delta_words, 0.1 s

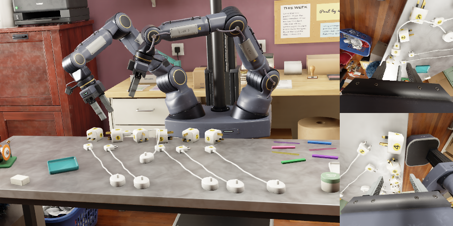R -271 414 1605, 45 89 -3, 20 -6 98, 74. L -166 336 1599, -41 91 -3, 11 1 -99, 56. Camera 526, -2 26 97, 100 7 0

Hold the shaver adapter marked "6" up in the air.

R right 1 down 20 near 6 tipnear 2 ccw 9 tipright 2 L left 7 down 1 away 1 cw 2 tipleft 1
